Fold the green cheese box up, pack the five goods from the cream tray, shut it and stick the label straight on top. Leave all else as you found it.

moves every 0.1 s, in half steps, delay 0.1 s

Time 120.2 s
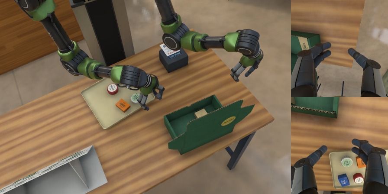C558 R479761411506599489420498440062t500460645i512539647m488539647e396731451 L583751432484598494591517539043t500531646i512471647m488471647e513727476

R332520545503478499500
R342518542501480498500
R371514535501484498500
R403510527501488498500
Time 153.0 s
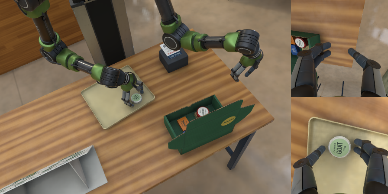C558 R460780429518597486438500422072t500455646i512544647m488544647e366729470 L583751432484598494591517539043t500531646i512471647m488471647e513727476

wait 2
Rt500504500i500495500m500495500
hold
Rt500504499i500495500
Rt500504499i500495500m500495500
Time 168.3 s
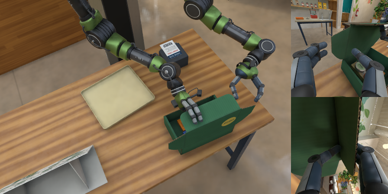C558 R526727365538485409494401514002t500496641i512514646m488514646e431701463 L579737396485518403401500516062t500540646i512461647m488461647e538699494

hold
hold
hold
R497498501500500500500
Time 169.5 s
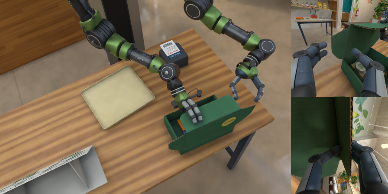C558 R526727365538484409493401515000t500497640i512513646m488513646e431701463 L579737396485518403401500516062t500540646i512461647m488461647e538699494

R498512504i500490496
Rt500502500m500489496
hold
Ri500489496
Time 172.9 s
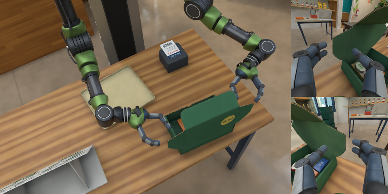C558 R492737359581518444443500418062t500460646i512539647m488539647e408705454 L579737395485518403401500516062t500540646i512461647m488461647e538699494

hold
hold
R525498467t500505500i500495500m500495500 L505498459t500495500i500505500m500505500
R553500438 L511500420
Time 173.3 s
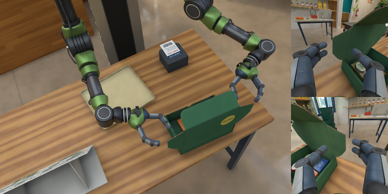C558 R492737359581517444443500418062t500460646i512539647m488539647e408705454 L579737395485518403401500516062t500540646i512461647m488461647e538699494

R569498436500504500500t500505500i500495500m500495500 L499498408499496502500t500495500i500505500m500505500
R569502462501508503500t500505500i500495500m500495500 L480500426500492500500t500495500i500505500m500505500
R558500497501514503500t500505500i500495500m500495500 L460500456500486500500t500495500i500505500m500505500
R547496523500522500500t500499500i500495500m500495500 L450496480500478500500t500495500i500505500m500505500
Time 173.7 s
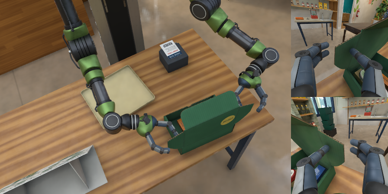C558 R502738349580517442441500419051t500466646i512534647m488534647e415699443 L579738382486517402401499514051t500535646i512467647m488467647e543693486

R531494533498536499500t500498500i500495500m500495500 L450494500500464500500t500494500i500505500m500505500
R517496536498552499500i500495500m500495500 L457494509500448500500t500494500i500505500m500505500
R512498533500562500500t500503500i500498500m500498500 L461496514500438500500t500494500i500501500m500501500
R513498534500564500500t500511498i500493498m500492498 L462496512498436499500t500494500m500501500
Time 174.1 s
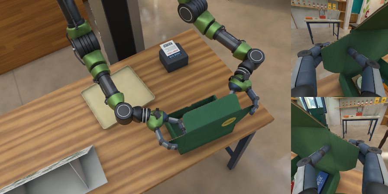C558 R508737353568518429428500431047t500466646i512530647m488530647e416703452 L573738380504518402400500496040t500528646i512471647m488470647e529702494

R516498533501560498500t500519495i500486496m500485496 L461496509498440499500t500494500m500501500
R516498533498554499500t500521493i500482495m500481495 L463496510498446499500t500494500i500501500m500501500
R514498532498542499500 L465498511498458499500t500494500
R511496531500526500500t500512496i500487497m500486497 L468498512498474499500t500494500
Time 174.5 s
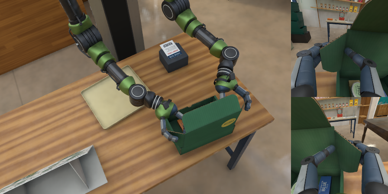C558 R510737357541518410409500459018t500484641i512519644m488519644e416706463 L568737382537518409407500463035t500521646i512469647m488468647e512708506

R508496526t500508498i500489498m500488497 L474498510t500494500
Rt500506499i500490498m500488497 L484498506500498500500t500494500m500501500
Rt500506499i500491498m500490497 Lt500494500
Rt500507498i500491498m500489497 Lt500494500
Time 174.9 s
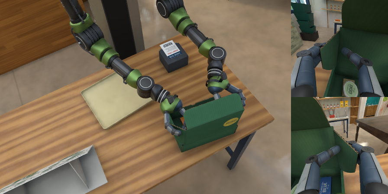C558 R511737361530518406405500469000t500494638i512510643m488512643e416706466 L564737384547518413412500453029t500513646i512468647m488467647e507709511

Rm500488496 Lt500494499
R497498501t500508497i500490496m500487496 L499498502t500498499i500503499m500503499
Rt500509497i500489496 Lt500499499i500504499m500504499
Rm500487495 Lt500500499
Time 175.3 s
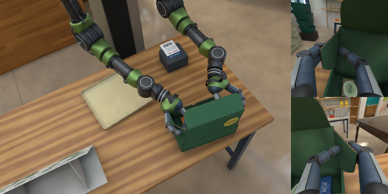C558 R511737361530518406405500469000t500494639i512509644m488511644e416706466 L564737384546518413412500453022t500507645i512468647m488467647e507709511

Rt500510496i500489496
Rt500511495i500488495m500486494
Lt500494497i500507498m500507498
Lt500487493i500514497m500514497
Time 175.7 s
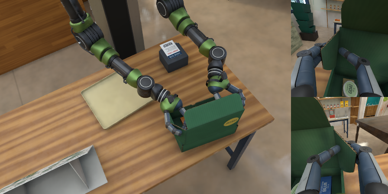C558 R511737361530518406405500469000t500494640i512509645m488510645e416706466 L565737384546518413412500453020t500506644i512470647m488468647e507709511

Lt500483490i500517495m500518495
Lt500489493i500514496m500514496
Lt500492497i500512497m500512497
R499498502
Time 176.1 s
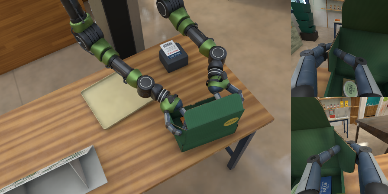C558 R511737361530518406405500469000t500494640i512509645m488510645e416706466 L565737384546518413412500453000t500494637i512480644m488479644e507709511

R499498506500496500500 L492498503500502500500i500511497
R501498513500492500500 L491498505502504501500t500492496i500513496m500512497
R499498517500486500500 L491498507502510501500
R497498516498480499500 L492498509500516500500t500492496i500514496m500513496
R496498514498478499500 L493496510500520500500m500514496
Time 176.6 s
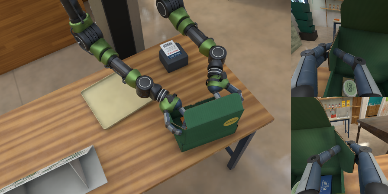C558 R511737362534518408406500466000t500495640i512509645m488510645e415707466 L564737385544519412411500455000t500493639i512479645m488478645e507710512

R494498513500480500500i500487494 L496496509500522500500t500491495
R495498511500482500500t500511494 L497496507500520500500t500490494i500515495
R496498509500484500500 L499496508500516500500
R498498505500488500500m500486495 L498496505498512499500
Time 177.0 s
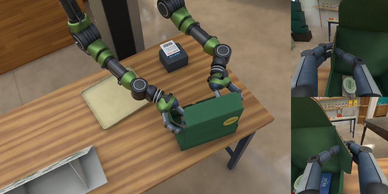C558 R511737364544518412410500456000t500495640i512509645m488510645e413707467 L563737386535519408406499465000t500493640i512479645m488479646e509709511

R498496504500490500500 L497496503498510499500
hold
hold
R500498504
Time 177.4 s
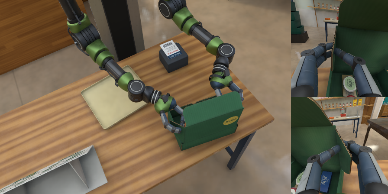C558 R510737364549518415413500450000t500495640i512509644m488510645e412707467 L563737386529518406405499470000t500493640i512479645m488479646e510709510

hold
hold
R511500516500502500500 L490502509501522498500
R517502527500504500500 L485506520499538497500
R515508541498502499500 L480514535496540498500
